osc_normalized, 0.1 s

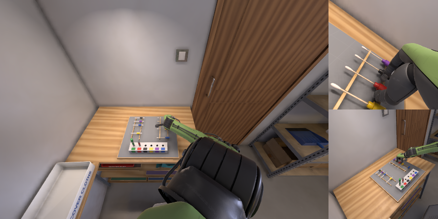R 444 -513 46, 10 -12 -99, 62 -77 15, 11, tips 15 28 125, 15 65 126, 7 44 74, -10 40 66. Base. Head -51 44. Camera 102 -64 759, 45 -56 -69, -78 -63 0

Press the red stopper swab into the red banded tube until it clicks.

[-0.002, -0.002, -0.004, 0.000, 0.000, 0.000, 0.76, 0.000, 0.000, 0.000, 0.000, 0.000, 0.000, 0.000, 0.000, 0.000, 0.000, 0.000, 0.000, 0.000, 0.000, 0.000, 0.000, 0.000]
